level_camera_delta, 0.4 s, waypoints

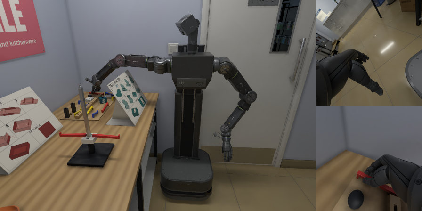R -594 550 1604, -50 86 4, 9 0 100, 7, tips 14 28 105, 18 48 106, 5 48 104, -8 34 55, -18 33 50. L 480 917 1158, 0 100 0, 10 0 100, 81, tips 13 10 103, 18 -89 104, 3 -90 105, -11 -90 102, -24 -88 86. Base. Camera 1386, -1 39 92, 100 2 0

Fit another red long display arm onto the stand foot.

R501456493501496498493t500513496i499494498m500494497r500500500l500500500 L500500500500500500500t500500500 B500500500
